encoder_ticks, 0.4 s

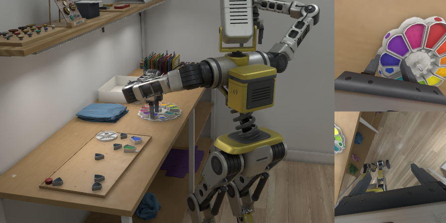R joints -7 127 31 106 -48 97 -149, 341 -317 1154, 0 0 -100, 0 -100 0, 110. L joints 64 35 -72 86 69 -90 90, 491 179 811, 0 -1 -100, 68 -73 1, 55. Torso joints 374. Base. Camera -1305 1031 1588, 83 -43 -36, -47 -88 -2
1969,3498,2398,3251,1501,3153,356,110,2775,2451,1232,3029,2832,1019,3077,55,374,0,0,2048

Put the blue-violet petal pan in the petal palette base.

1969,3498,2398,3251,1501,3153,356,110,2773,2452,1230,3033,2829,1019,3081,70,374,0,0,2048
